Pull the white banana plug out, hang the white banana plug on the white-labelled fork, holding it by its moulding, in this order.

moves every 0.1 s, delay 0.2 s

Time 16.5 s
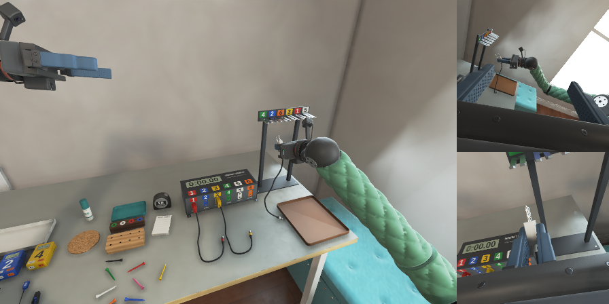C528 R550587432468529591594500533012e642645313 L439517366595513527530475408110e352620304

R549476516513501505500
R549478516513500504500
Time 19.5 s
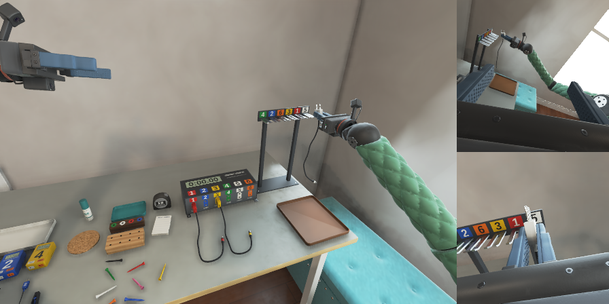C528 R586569462468498595595500532012e652634312 L439517365595513527530475408110e352621304

R495498513
R494498512
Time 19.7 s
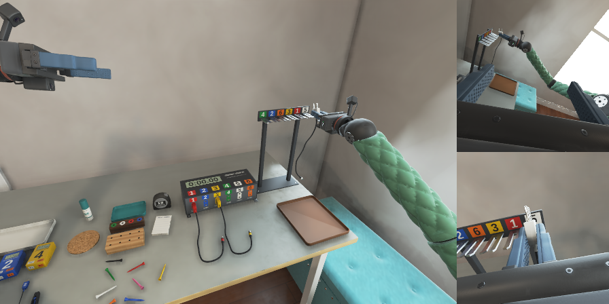C528 R585569466468500595595500532012e652632315 L439517365595513527530475408110e352621304

R494498511
R495498510
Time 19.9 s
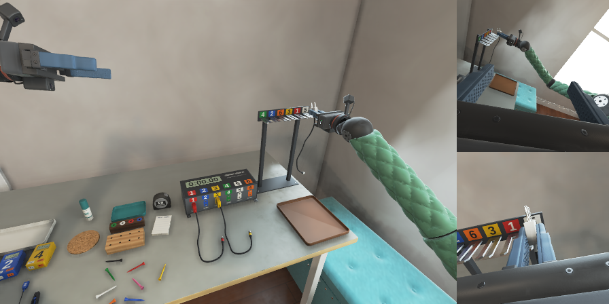C528 R584569469468500595595500532012e650632318 L439517365595513527530475408110e352620304

R497501508
R498502503
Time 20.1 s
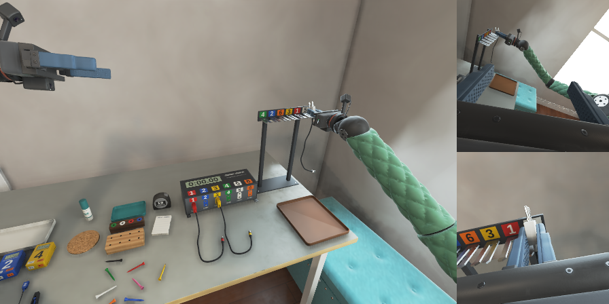C528 R583569471468501595595500532012e648632320 L439517365595513527530475408110e352620304

R499500500
hold
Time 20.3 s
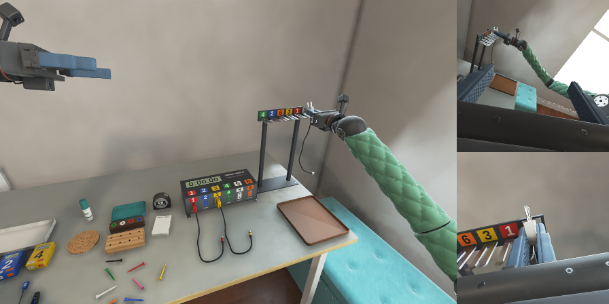C528 R583570472468500595595500532012e648632321 L439517365595513527530475408110e352620304

hold
hold
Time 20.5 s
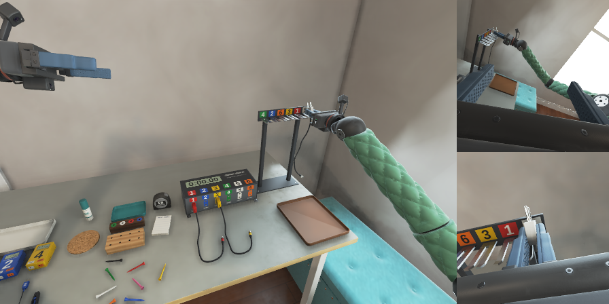C528 R583570472468500595595500532012e647632321 L439517365595513527530475408110e352620304

hold
hold
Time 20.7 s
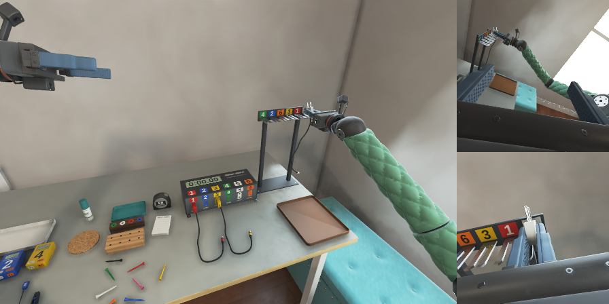C528 R583570472468500595595500532012e647632321 L439517365595513527530475408110e352620304

hold
hold
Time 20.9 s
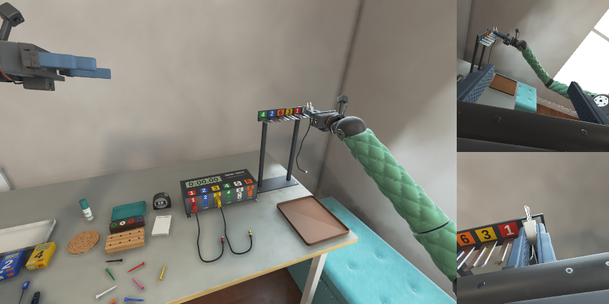C528 R583570472468500595595500532012e647632321 L439517365595513527530475408110e352620304

R500498498500500500516
hold
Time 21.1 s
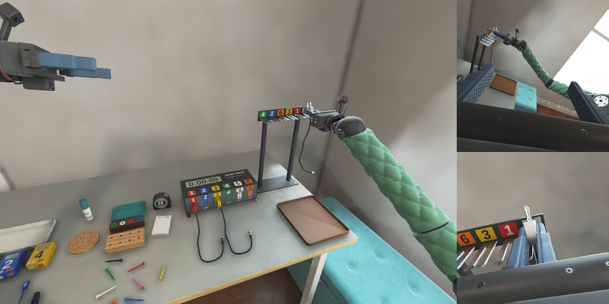C528 R583570472468500595595500532012e647632321 L439517365595513527530475408110e352620304

hold
hold
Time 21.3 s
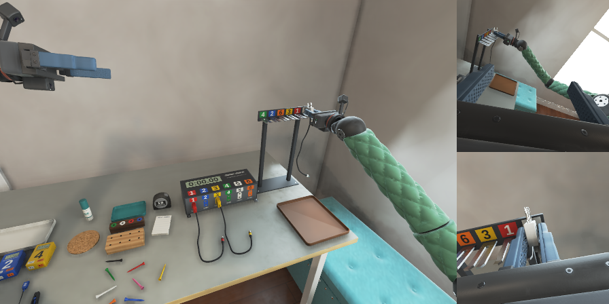C528 R583570472468501595595500532028e648632320 L439517365595513527530475408110e352620304

R500497495
R503496488
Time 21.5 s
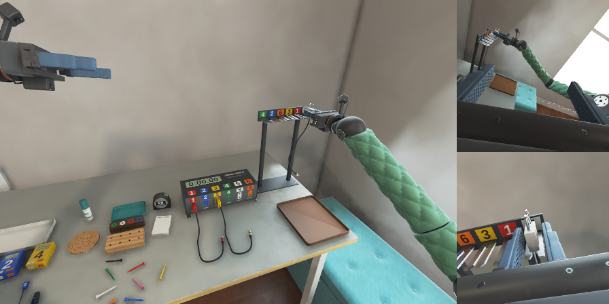C528 R583570472468501595595500532028e648632320 L439517365595513527530475408110e352620304

R506495478501500500511
R510494467
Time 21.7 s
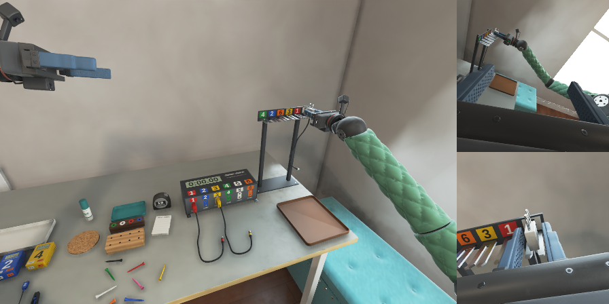C528 R584570470468501595595500532028e649632319 L439517365595513527530475408110e352620303

R512493461500500500537
R513492459
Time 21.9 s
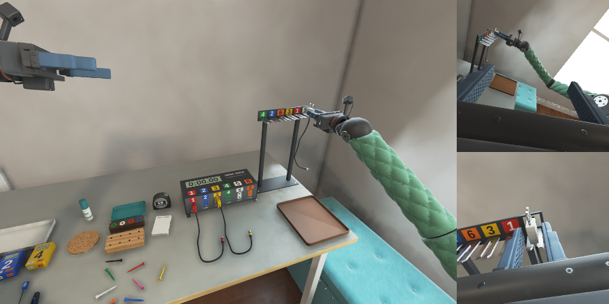C528 R586569463468500595595500532036e652632313 L439517365595513527530475408110e352620303

R512492461500500500519
R509494470
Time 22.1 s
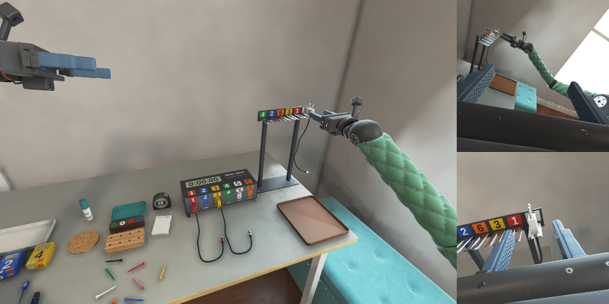C528 R589568455468500595595500532065e657632307 L439517365595513527530475408110e352621304

R505495482
R502497491
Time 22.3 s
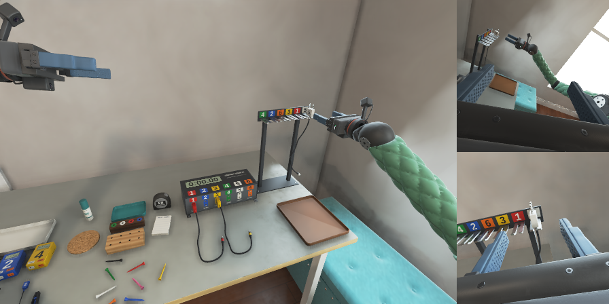C528 R591566447468500595595500532077e660632301 L438517365595513527530475408110e352621304

R500498497 L499499499
hold
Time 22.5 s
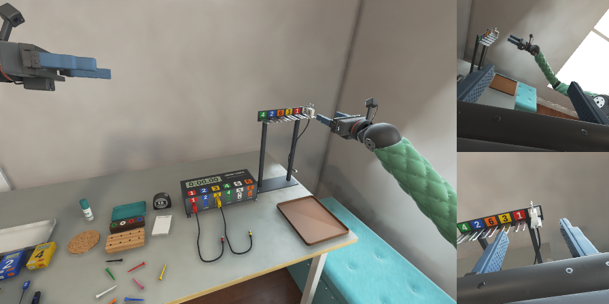C528 R592566446468500595595500532077e661632300 L439517366595513527530475408110e352621304

hold
hold
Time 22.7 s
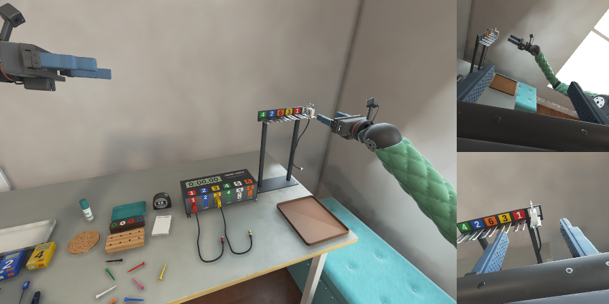C528 R592566446468500595595500532077e661632299 L438517366595513527530475408110e352621304

R499498498
hold
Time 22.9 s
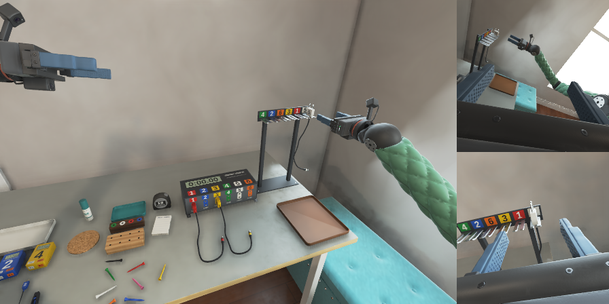C528 R592566446468500595595500532077e661632299 L439517366595513527530475408110e352621304

hold
hold
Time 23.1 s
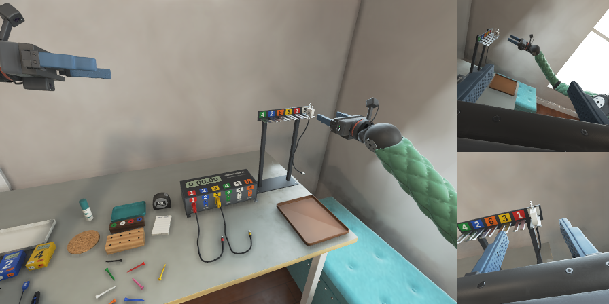C528 R592566446468500595595500532077e661632300 L438517365595513527530475408110e352621304

hold
hold
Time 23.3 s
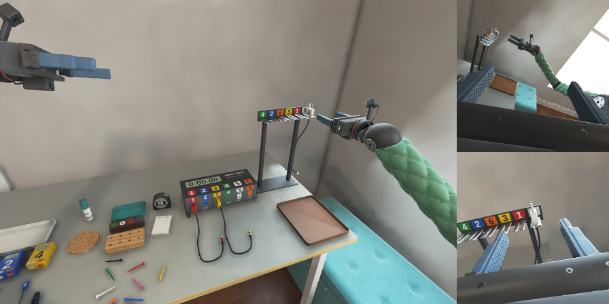C528 R592566446468500595595500532077e661632299 L438517365595513527530475408110e352621304

hold
hold
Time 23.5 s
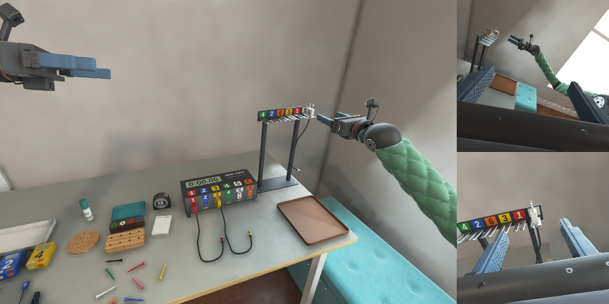C528 R592566446468500595595500532077e661632299 L438517365595513527530475408110e352621304

hold
hold
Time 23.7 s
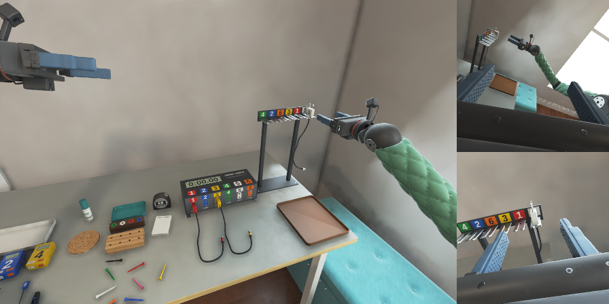C528 R592566446468500595595500532077e661632299 L438517365595513527530475408110e352621304

hold
hold
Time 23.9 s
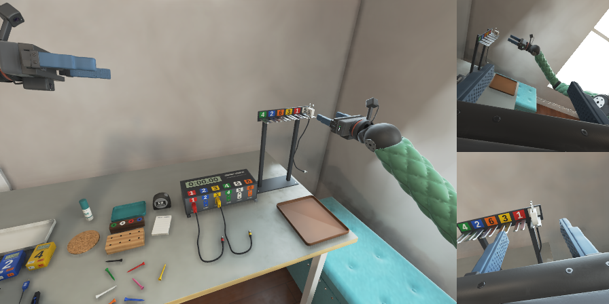C528 R592566446468500595595500532077e661632299 L438517365595513527530475408110e352621304

hold
hold
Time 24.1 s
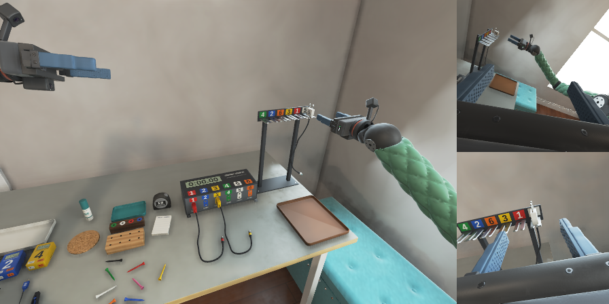C528 R592566446468500595595500532077e661632299 L438517365595513527530475408110e352621304

hold
hold
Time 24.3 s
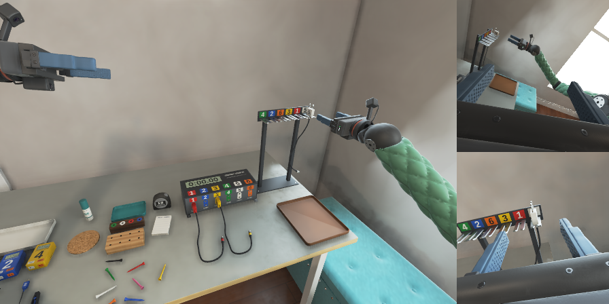C528 R592566446468500595595500532077e661632299 L438517365595513527530475408110e352621304

hold
hold
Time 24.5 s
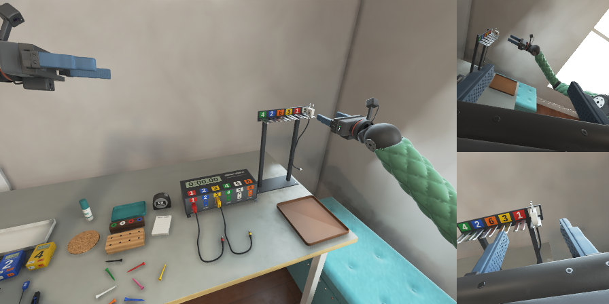C528 R592566446468500595595500532077e661632299 L438517365595513527530475408110e352621304

done
